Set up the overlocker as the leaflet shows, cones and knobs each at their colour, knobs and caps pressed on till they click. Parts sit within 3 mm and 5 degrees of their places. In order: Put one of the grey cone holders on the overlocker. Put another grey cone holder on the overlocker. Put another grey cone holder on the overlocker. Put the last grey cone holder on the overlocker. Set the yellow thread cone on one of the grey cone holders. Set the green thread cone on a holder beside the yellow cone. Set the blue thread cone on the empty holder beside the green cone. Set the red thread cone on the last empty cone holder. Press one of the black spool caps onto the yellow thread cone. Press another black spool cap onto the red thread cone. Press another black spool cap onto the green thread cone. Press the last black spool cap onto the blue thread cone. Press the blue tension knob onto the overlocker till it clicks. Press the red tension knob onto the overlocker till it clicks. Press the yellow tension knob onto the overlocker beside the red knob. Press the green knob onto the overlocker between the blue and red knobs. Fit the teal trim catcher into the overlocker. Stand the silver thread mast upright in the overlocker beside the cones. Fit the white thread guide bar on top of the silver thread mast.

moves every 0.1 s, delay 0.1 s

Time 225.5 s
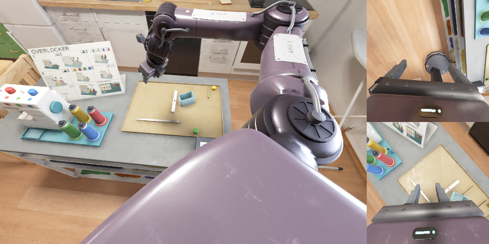C558 R461615385465589531566500575039e556544349 L355581243503600497549501587110e399498184 E456557

R542521522500509500500
R542521522501509500500
R543522522501509500500
R544522522500509500500
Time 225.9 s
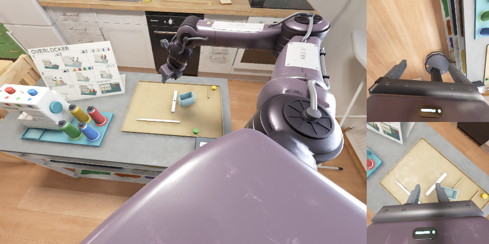C558 R480625395470588536576500565039e568548344 L355581243503600497549501587110e399498184 E456557

R544522522500509500500
R543522523500509500500
R542522522500509500500
R542521522501509500500
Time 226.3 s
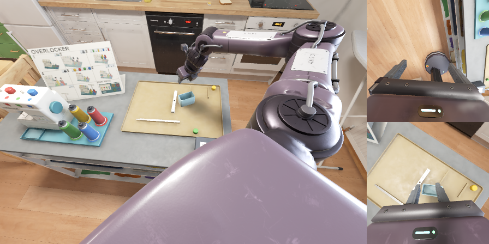C558 R499635406475589539584500554039e575550339 L355581243503600497549501587110e398498185 E456557

R543521522501509501500
R543521521500509501500
R543521521500509500500
R542521522501509500500
